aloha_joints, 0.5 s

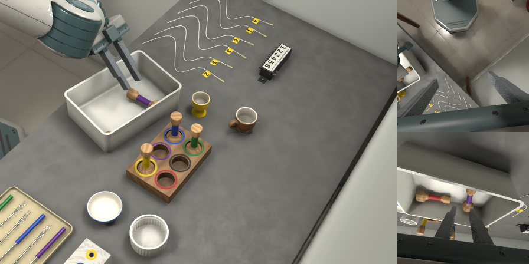R joints 71 39 -112 109 -143 97 -36, 572 -346 96, 33 -57 -75, 87 50 -1, 34. L joints 109 13 -116 97 107 -67 77, 585 6 321, 0 0 -100, 0 100 0, 128. Torso joints 864. Camera 271 -1283 1182, 30 53 -80, 92 -38 9
[1.907, 0.219, -2.032, 1.691, 1.874, -1.169, 1.335, 1.00, 1.241, 0.676, -1.956, 1.900, -2.495, 1.698, -0.636, 0.26, 0.864]

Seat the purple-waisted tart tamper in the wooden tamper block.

[1.907, 0.219, -2.032, 1.691, 1.874, -1.168, 1.335, 1.00, 1.223, 0.653, -1.953, 1.863, -2.503, 1.631, -0.665, 0.26, 0.864]
